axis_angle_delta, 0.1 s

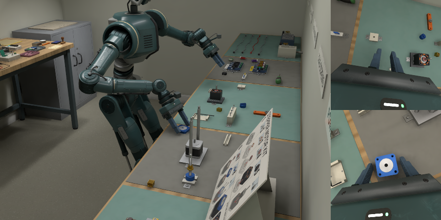R 424 -402 18, 60 -15 -79, -24 -97 0, 75. L 473 198 148, 67 -6 -74, -10 -100 0, 26. Base. Camera 820 -1769 714, -30 87 -40, 94 33 0

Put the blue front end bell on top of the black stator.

right position: 0.0 0.0 0.0; rotation: 0.72 0.70 0.00 0.4; gripper: 4.6
